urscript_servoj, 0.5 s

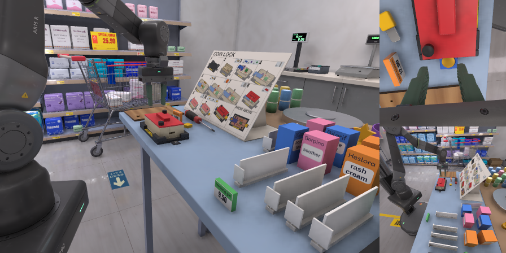R joints -55 26 89 0 65 -56, 369 330 87, 0 0 -100, -93 -36 0, 38. Torso joints 378. Base. Camera 370 -440 266, 14 93 -33, 99 -14 3
servoj([-0.9635, 0.4451, 1.5603, -0.0023, 1.1326, -0.9760])
rq_move(168)
set_torso([0.378])
set_base([0.000, 0.000, 0.0000])

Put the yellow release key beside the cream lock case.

servoj([-0.7779, 0.5568, 1.4061, 0.0009, 1.1779, -1.3930])
set_base([0.000, 0.000, -0.0001])
